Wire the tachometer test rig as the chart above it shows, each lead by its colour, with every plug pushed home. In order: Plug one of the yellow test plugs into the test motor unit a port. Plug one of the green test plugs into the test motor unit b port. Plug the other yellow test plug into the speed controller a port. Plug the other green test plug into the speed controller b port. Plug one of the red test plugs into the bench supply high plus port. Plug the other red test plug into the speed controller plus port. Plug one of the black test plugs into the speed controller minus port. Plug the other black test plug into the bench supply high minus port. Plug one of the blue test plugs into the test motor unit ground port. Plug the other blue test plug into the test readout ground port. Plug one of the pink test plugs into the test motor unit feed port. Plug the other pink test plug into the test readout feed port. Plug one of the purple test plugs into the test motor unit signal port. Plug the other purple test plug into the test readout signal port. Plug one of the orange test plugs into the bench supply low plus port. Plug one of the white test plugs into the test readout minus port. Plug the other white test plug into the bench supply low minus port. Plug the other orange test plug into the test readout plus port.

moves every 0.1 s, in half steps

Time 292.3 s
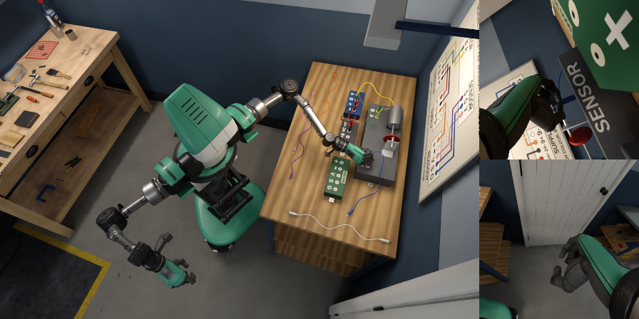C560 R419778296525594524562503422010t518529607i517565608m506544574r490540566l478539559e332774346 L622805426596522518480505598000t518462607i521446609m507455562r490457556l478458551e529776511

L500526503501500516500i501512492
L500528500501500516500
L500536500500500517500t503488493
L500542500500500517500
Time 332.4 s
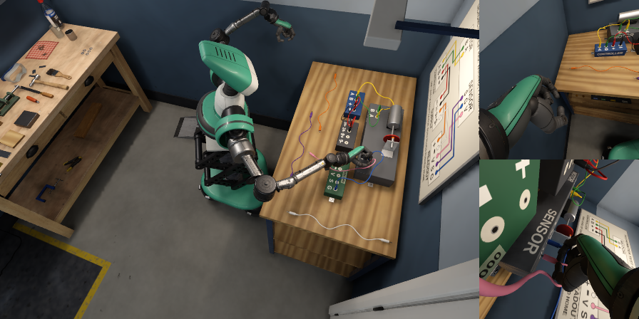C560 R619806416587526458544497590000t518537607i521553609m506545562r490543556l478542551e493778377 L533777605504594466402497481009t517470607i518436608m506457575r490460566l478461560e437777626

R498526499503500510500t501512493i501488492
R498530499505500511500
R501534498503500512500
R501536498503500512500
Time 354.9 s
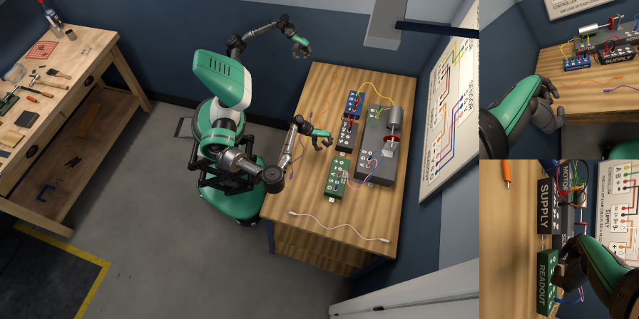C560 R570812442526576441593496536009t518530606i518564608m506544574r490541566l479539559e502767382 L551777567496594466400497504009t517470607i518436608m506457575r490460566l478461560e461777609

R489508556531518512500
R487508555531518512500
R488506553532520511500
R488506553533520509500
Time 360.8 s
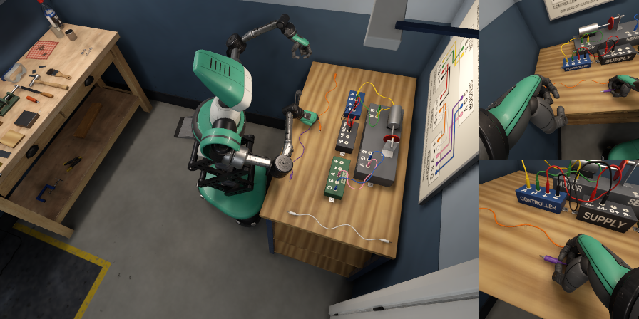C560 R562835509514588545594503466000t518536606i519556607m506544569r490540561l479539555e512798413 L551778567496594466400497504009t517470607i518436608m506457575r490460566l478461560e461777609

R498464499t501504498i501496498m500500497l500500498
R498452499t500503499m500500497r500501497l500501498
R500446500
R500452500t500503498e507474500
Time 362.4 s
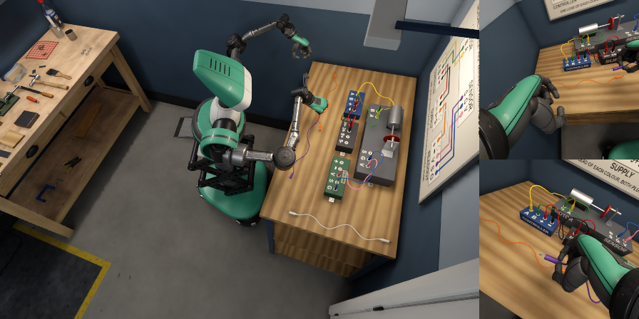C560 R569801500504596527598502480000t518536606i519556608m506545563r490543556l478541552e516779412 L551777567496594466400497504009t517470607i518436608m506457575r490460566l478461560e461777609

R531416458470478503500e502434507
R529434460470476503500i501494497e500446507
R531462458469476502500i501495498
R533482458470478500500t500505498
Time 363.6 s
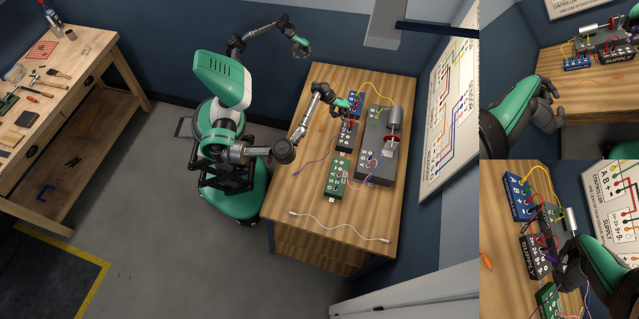C560 R589789471511592463596500528000t517538605i520554607m506545563r490543556l478542551e515763412 L551778567496594466400497504009t517470607i518436608m506457575r490460566l478461560e461777609

R532500456471478489500t501508496i501492496
R529502457471478489500t501507496e492490477
R529502457472478487500t502508496
R532500456473478486500t501506497i500495497m500500499
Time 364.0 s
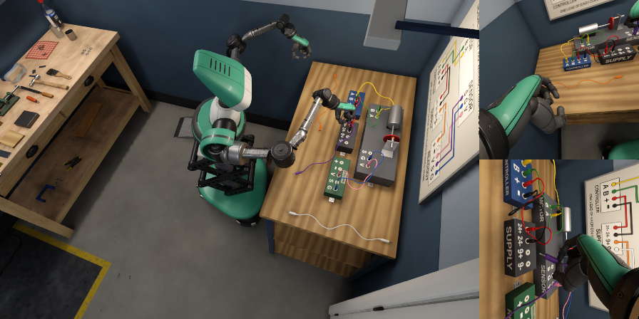C560 R596789462524583449591499542000t517538606i520553607m506545563r490543556l478542551e514761407 L551778567496594466400497504009t517470607i518436608m506457575r490460566l478461560e461777609

R532500456475478484500t501504498i500496498
R530502455475478484500
R531506454476478482500
R532512456475478480500
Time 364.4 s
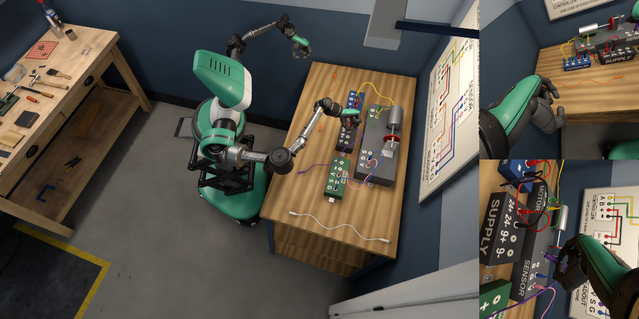C560 R604789451544566439582498558000t518538606i520554608m506545562r490543556l478542551e512762400 L551777567496594466400497504009t517470607i518436608m506457575r490460566l478461560e461777609

R530522455475478480500
R530528455478480479500
R532530456478480479500
R532530456479480477500e485518467
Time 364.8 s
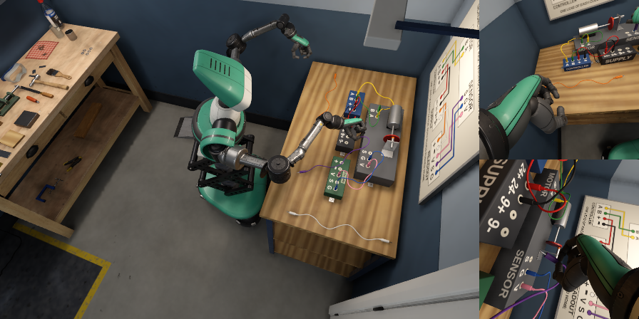C560 R612794442562547438572498570000t518538606i520554608m506545562r490543556l478542551e509766393 L551778567496594466400497504009t517470607i518436608m506457575r490460566l478461560e461777609

R535528459483482480500
R540526462488486486500
R544522470491492491500
R546518477496496495500
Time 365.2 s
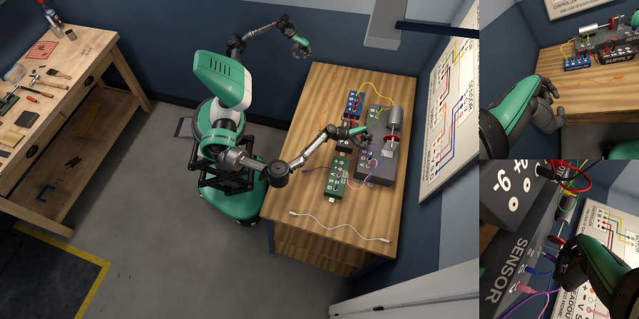C560 R621799435571536440565498576000t518538606i520554608m506545562r490543556l478542551e507770389 L551777567496594466400497504009t517470607i518436608m506457575r490460566l478461560e462777609

R541514485t500505498i500495497
R531508488t501506497i501494497
R516502495i500495497
Rt501505498
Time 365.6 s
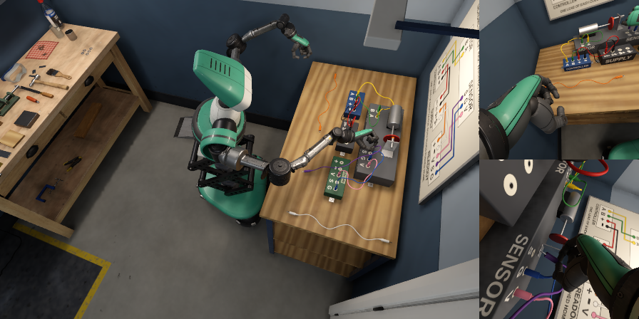C560 R626801433572536440565498576000t518538606i520554608m506545562r490543556l478542551e509772393 L551778567496594466400497504009t517470607i518436608m506457575r490460566l478461560e462777609

hold
R498500499i501495498
hold
hold
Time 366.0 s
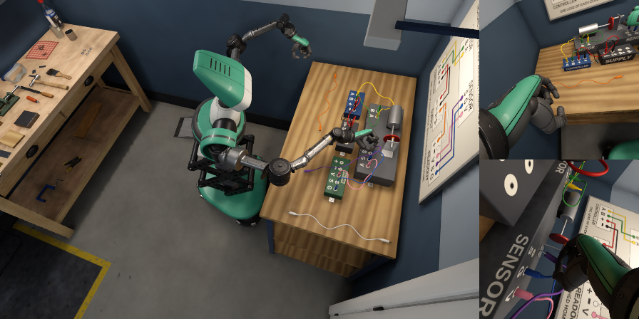C560 R626801433572536440565497576000t518538606i519554608m506545562r490543556l478542551e509772393 L551778567496594466400497504009t517470607i518436608m506457575r490460566l478461560e462777609

hold
hold
hold
R501500498495500496500
R502500497490500493500
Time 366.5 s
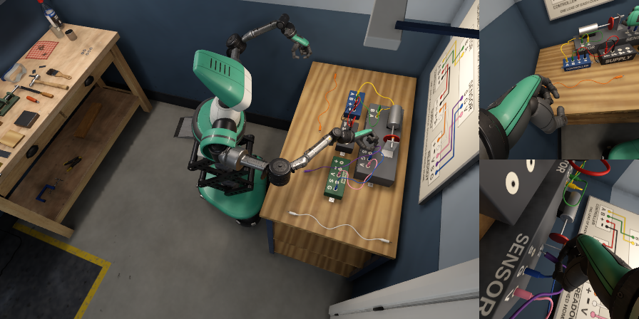C560 R627801433572533439565498576000t518538606i519554608m506545562r490543556l478542551e509773393 L551777567496594466400497504009t517470607i518436608m506457575r490460566l478461560e462777609

R504500495485500489500
R505500494482500487500
R505502494482500487500
R504502495487500491500
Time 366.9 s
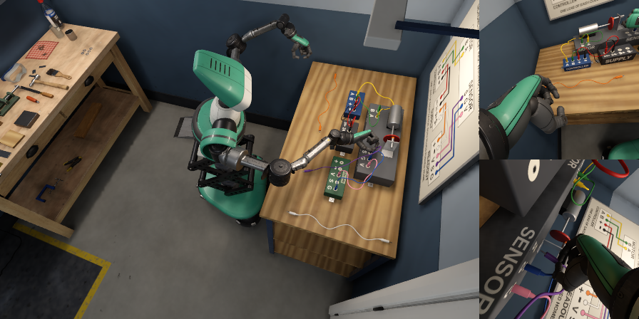C560 R628801431574521436565501576000t518538606i519554608m506545562r490543556l478542551e510775393 L551778567496594466400497504009t517470607i518436608m506457575r490460566l478461560e462777609

R501500498492500494500e500496503
hold
hold
hold
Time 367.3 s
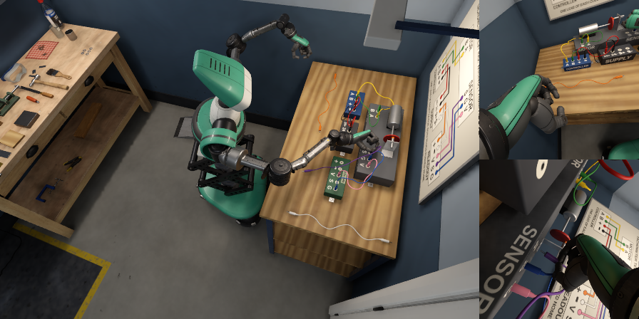C560 R628801431575517436565502576000t518538606i519554608m506545562r490543556l478542551e510774393 L551778567496594466400497504009t517470607i518436608m506457575r490460566l478461560e461777609

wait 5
R498502499
R498506499
R498508499
R500506500
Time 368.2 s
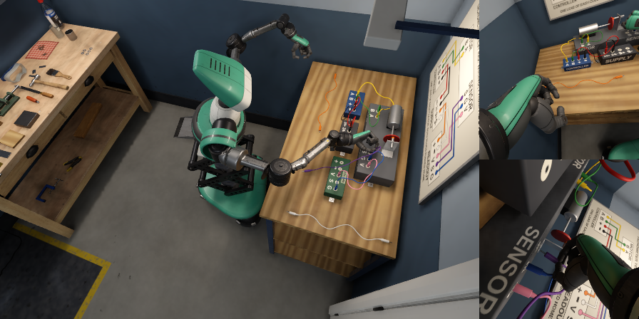C560 R628802431575517436565502576000t518538606i519554608m506545562r490543556l478542551e510775393 L551778567496594466400497504009t517470607i518436608m506457575r490460566l478461560e461777609

R500506500
R500506500
R497508500
R497510500
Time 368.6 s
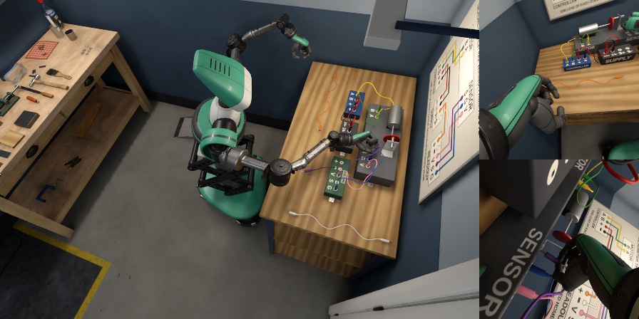C560 R627803431575517436565502576000t518538606i519554608m506545562r490543556l478542551e510776393 L551778567496594466400497504009t517470607i518436608m506457575r490460566l478461560e461777609

hold
R500502500
hold
hold
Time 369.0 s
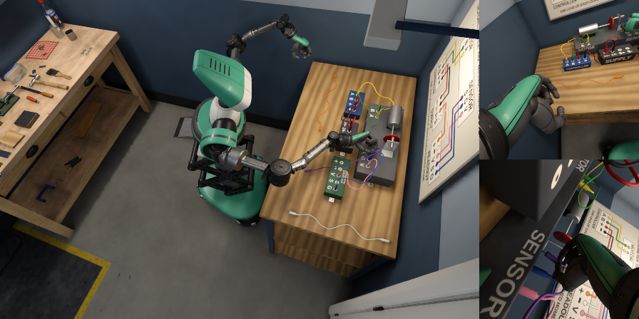C560 R627804431575517436565502576000t518538606i519554608m506545562r490543556l478542551e510776393 L551778567496594466400497504009t517470607i518436608m506457575r490460566l478461560e461777609

hold
R496500505t500506497i501494496m500500501
R491500509t501508496i502493495
R490502510t501509496i502492495
R491506509t502510495i502491494
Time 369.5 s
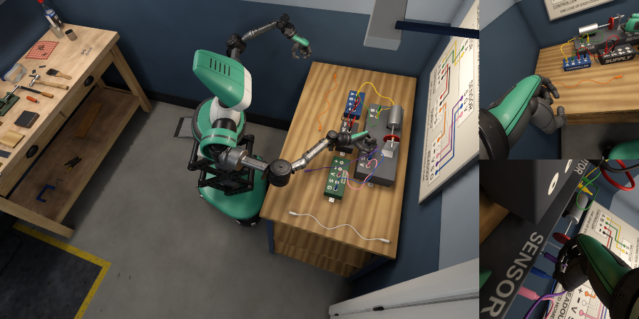C560 R626804432575517436565502576000t518538606i520554608m506545563r490543556l478542551e510776393 L551777567496594466400497504009t517470607i518436608m506457575r490460566l478461560e461777609

R494512508502500504500t501510494i501489493
R496518505507500508500t500511494
R499520502509500509500t501511494
R500522500509500511500
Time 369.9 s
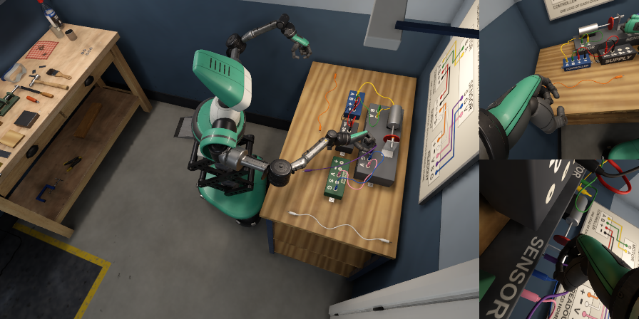C560 R625805433574521436565501576000t517538607i519554608m506545563r490543556l478542551e510776393 L551777567496594466400497504009t517470607i518436608m506457575r490460566l478461560e461777609

R499528502511500513500
R499534502511500513500
R500538500511500513500
R500540500511500513500
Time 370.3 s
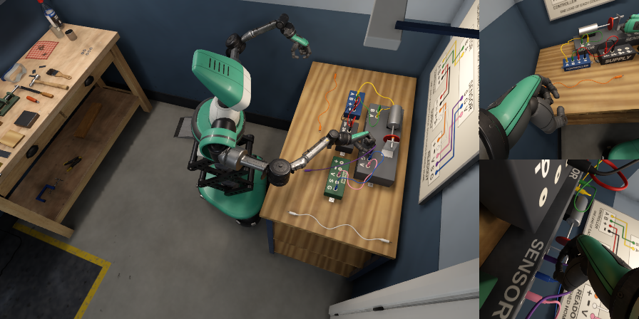C560 R625807433572530438565500576000t517538607i519554608m506545563r490543556l478542551e510776394 L550777567496594466400498504009t517470607i518436608m506457575r490460566l478461560e461777609

R500542500507500510500
R500540503
R500526503
R500510503
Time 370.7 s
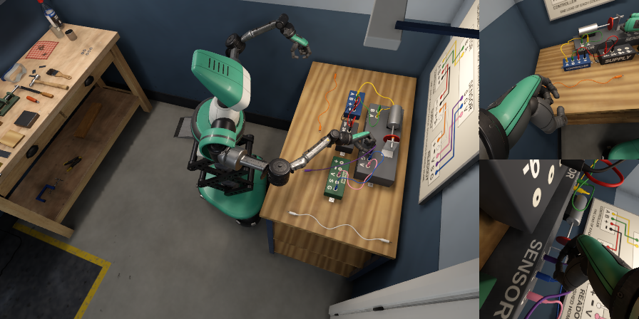C560 R625807433571534439565499576000t517539607i519555609m506545563r490543556l478542551e510775394 L550777567496594466400498504009t517470607i518436608m506457575r490460566l478461560e461777609

R500506503499498504500
hold
hold
hold
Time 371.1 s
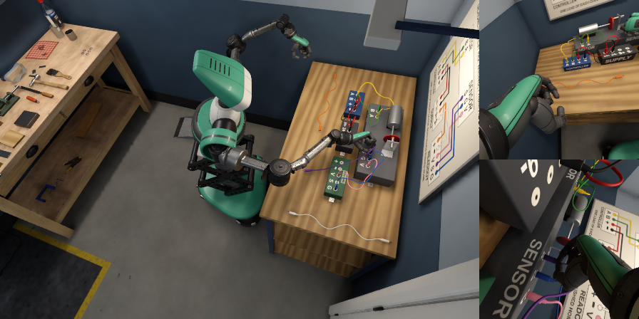C560 R625807433571535439565501576000t517539607i519554609m506545563r490543556l478542551e510775393 L550777567496594466400497504009t517470607i518436608m506457575r490460566l478461560e462777609

hold
L499506477500504500500
R498506503t502507495i502492495m500500502r500499502l501499502 L498512452499508502500
R489500512t501500498i500500498m500500504r500499503 L499518427497512500500
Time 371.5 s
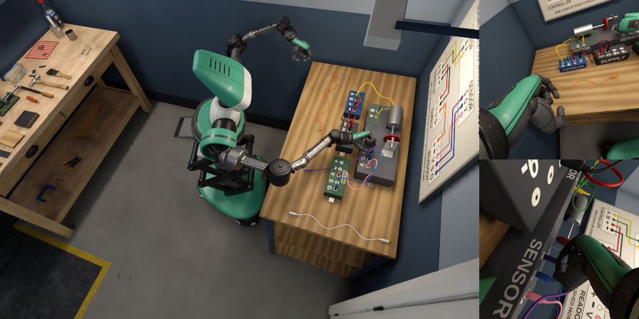C560 R625807433571535439565501576000t517538607i519555609m506545564r490543557l478542552e510775393 L550779560494594466400497508009t517470607i518436608m506457575r490460566l478461560e462777609

R477492521t500495500i499506499m500499509r500498508l501497507e498486496 L498524412497516500500
R462478535t500494501i499507499m500500506r500498507l500498504 L495526402497518500500
R452458535502502501500t500497501i500504501m500500503 L494524396496518499500
R447442526504504505500t500494500i499505500m500500502r500499503l501500502 L492526395496518499500
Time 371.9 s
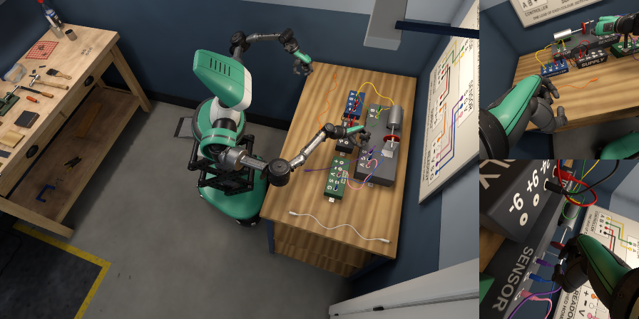C560 R618803439571536439565501576004t517534607i518560608m506544571r490540564l478539557e509771391 L550783542491593465402497519009t517470607i518436608m506457575r490460566l478461560e468774609

R447428511506508509500t500496500m500500502r500500502l501500502 L494526396496518502500
R451416489511512513500t500496500 L495526395496518502500
R451410472515514516500m500500502l500500502e476448475 L497526396496518499500
R451410462517516517500e473448476 L495526398496518499500
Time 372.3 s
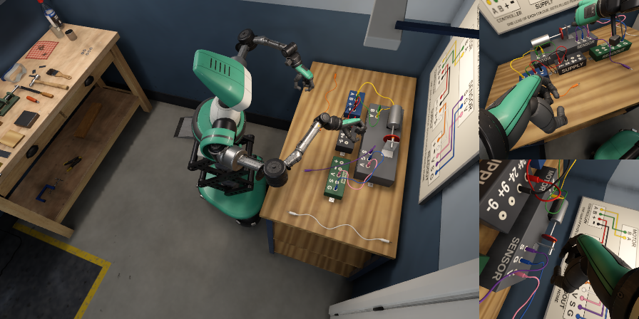C560 R606784437561548437571501570009t517530607i518564608m506544573r490540566l478539559e505763387 L549790517485592465406497534009t517470607i518436608m506457575r490460566l478461560e479770606

R451414459519518519500 L494524396497518500500
R449436455520520520500e487478488 L494524396497518500500e569472466
R447458451523522519500e473480473 L495526398496518502500e573476461
R443480449523522519500 L498526397496518502500e574476453
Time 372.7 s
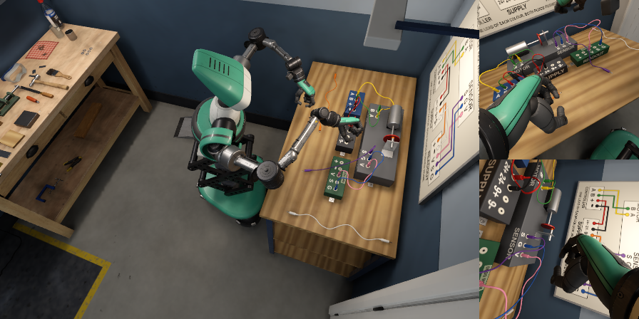C560 R594773427545564438581500559009t518530607i518564608m506544574r490540566l478539560e499756381 L547795495478591465411497546009t517470607i518436608m506457575r490460566l478461560e494764599

R442492448526522519500 L497528396497518500500e576482444
R441496449527522517500 L497524396496516499500e571484440
R437498447527524517500 L495526398496516499500e568488433
R437498447527524517500 L495524398496518502500
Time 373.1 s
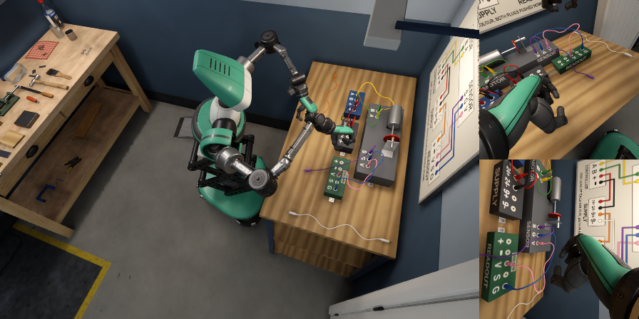C560 R581773417527580446589501546009t518530607i518564608m506544574r490540566l478539560e491756373 L547801473473590467418497558009t517470607i518436608m506457575r490460566l478461560e510761586

R440496446528524516500 L497524396496518502500
R440498446529524514500 L498524397497518500500
R440500446531524512500 L498524397497518500500e552504412
R440498446531522512500 L497524396497516500500e546504407
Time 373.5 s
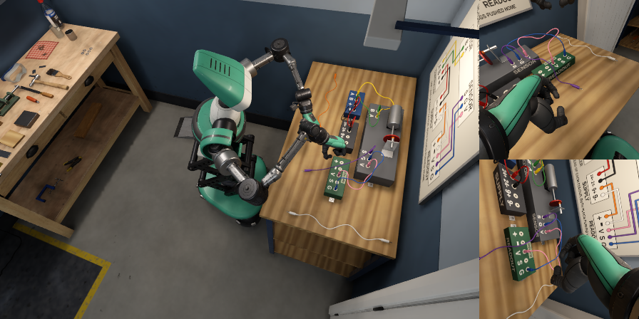C560 R568774406511592462595501530009t518530607i518564608m506544574r490540566l478539560e481759365 L546806452467589469427496568009t517470607i518436608m506457575r490460566l478461560e523761569

R440498446530522510500 L497526399497516500500e539514409
R439498448530524510500 L498528407497516500500e531520414
R437500447531524508500 L501530421497514500500e521522427
R439498448531522505500 L500528446497508500500
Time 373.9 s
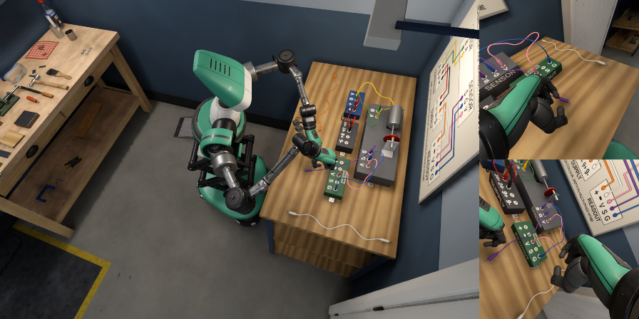C560 R555774395501599483599501514009t518530607i518564608m506544574r490540566l478539560e468762358 L545812433462588472435496576009t517470607i518436608m506457575r490460566l478461560e530765550

R439498448531522505500 L501524471498504499500
R439498448531522505500 L501514491
R439500448530522502500 L501506498
R439504448532524501500
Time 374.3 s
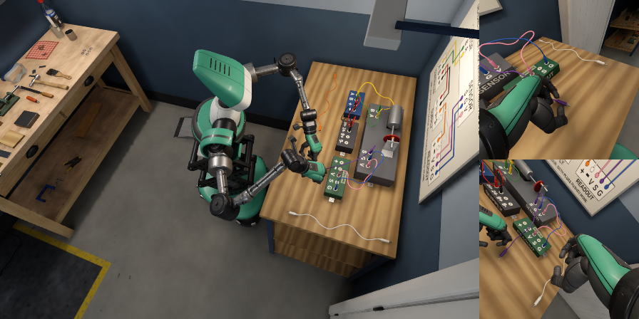C560 R542774385499600506600502499009t518530607i518564608m506544574r490540566l478539560e452767354 L545815431463588472436497577009t517470607i518436608m506457575r490460566l478461560e531767546

R437508447532524501500
R439510448531522498500
R442512450530520497500
R452512460524518498500
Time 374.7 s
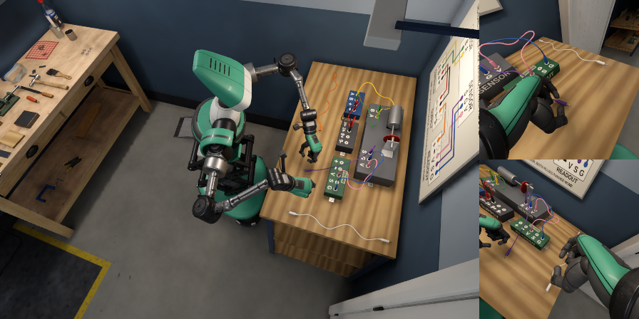C560 R529777375503596528599502483009t518530607i518564608m506544574r490540566l478539560e433772354 L545815431463588472436497577009t517470607i518436608m506457575r490460566l478461560e531767546

R465510470518514499500e450522508
R480506483
R494500495503502500500
hold
